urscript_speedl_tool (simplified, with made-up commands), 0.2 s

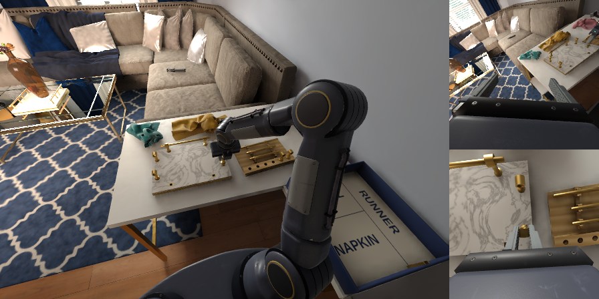R -5 592 497, -8 95 30, 97 0 25, 20. L -551 299 158, 12 42 90, 88 38 -29, 110. Base. Head -19 47. Camera 669, 0 74 68, 100 0 0

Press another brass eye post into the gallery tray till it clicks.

right: speedl(in_tool([-0.008, 0.002, 0.025, 0.00, 0.00, 0.00]), a=5)
right: rq_move(254)
left: speedl(in_tool([0.000, 0.000, 0.000, 0.00, 0.00, 0.00]), a=5)
left: rq_move(0)
set_base([0.000, 0.000, 0.00])
set_head([0.00, 0.00])
